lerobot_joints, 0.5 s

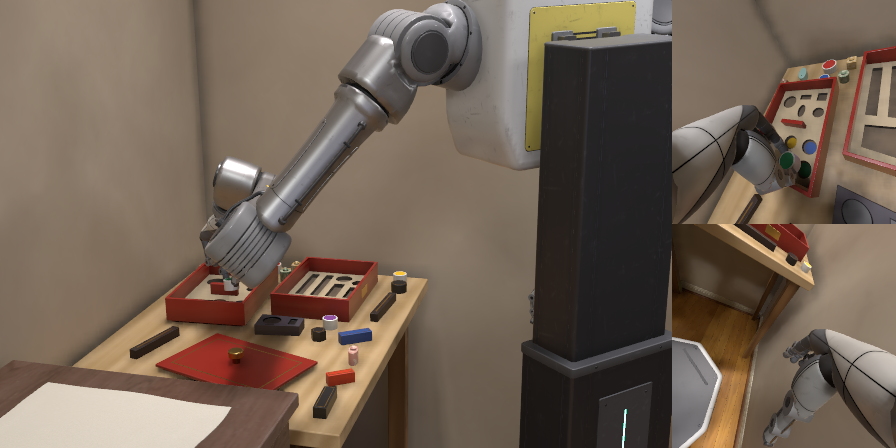R joints -38 26 -30 122 -1 -48 9, 224 -245 766, -12 -6 -99, 93 35 -14, 104, tips 9 -10 133, 25 112 135, 7 113 135, -11 113 131. L joints 3 45 -25 114 22 -71 42, 518 367 892, -13 -1 -99, -99 -7 13, 14, tips 15 -29 134, 16 -70 135, 7 -49 68, -12 -46 60. Torso joints 882. Base. Camera -1106 1040 1519, 83 -47 -29, -50 -87 -2
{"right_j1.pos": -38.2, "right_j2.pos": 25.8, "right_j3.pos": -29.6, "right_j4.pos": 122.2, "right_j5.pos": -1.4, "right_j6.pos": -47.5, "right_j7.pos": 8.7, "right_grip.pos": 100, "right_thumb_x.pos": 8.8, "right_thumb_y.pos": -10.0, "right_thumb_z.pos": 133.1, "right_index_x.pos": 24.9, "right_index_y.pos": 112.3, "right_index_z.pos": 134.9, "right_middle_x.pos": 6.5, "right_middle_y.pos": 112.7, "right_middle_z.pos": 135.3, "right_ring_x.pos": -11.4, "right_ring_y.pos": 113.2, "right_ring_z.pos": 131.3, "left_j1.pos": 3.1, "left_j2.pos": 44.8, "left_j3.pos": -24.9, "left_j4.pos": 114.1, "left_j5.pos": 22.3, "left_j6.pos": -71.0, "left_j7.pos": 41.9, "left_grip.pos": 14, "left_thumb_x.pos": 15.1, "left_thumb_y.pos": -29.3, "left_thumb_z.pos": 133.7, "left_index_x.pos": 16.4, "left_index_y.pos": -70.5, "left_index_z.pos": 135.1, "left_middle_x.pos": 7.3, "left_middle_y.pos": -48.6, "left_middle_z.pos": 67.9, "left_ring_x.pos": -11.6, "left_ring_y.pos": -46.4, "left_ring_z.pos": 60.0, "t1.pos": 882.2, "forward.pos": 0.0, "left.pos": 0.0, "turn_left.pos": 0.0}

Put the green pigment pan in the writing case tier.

{"right_j1.pos": -38.2, "right_j2.pos": 25.8, "right_j3.pos": -29.6, "right_j4.pos": 122.2, "right_j5.pos": -1.4, "right_j6.pos": -47.6, "right_j7.pos": 8.7, "right_grip.pos": 100, "right_thumb_x.pos": 8.8, "right_thumb_y.pos": -9.9, "right_thumb_z.pos": 133.1, "right_index_x.pos": 24.9, "right_index_y.pos": 112.2, "right_index_z.pos": 134.9, "right_middle_x.pos": 6.5, "right_middle_y.pos": 112.7, "right_middle_z.pos": 135.4, "right_ring_x.pos": -11.4, "right_ring_y.pos": 113.0, "right_ring_z.pos": 131.4, "left_j1.pos": 3.0, "left_j2.pos": 44.3, "left_j3.pos": -25.2, "left_j4.pos": 113.0, "left_j5.pos": 21.5, "left_j6.pos": -69.9, "left_j7.pos": 41.7, "left_grip.pos": 0, "left_thumb_x.pos": 14.1, "left_thumb_y.pos": -39.3, "left_thumb_z.pos": 130.8, "left_index_x.pos": 17.9, "left_index_y.pos": -60.7, "left_index_z.pos": 132.6, "left_middle_x.pos": 7.3, "left_middle_y.pos": -48.1, "left_middle_z.pos": 68.3, "left_ring_x.pos": -11.6, "left_ring_y.pos": -46.2, "left_ring_z.pos": 60.2, "t1.pos": 882.3, "forward.pos": 0.0, "left.pos": -0.1, "turn_left.pos": 0.0}
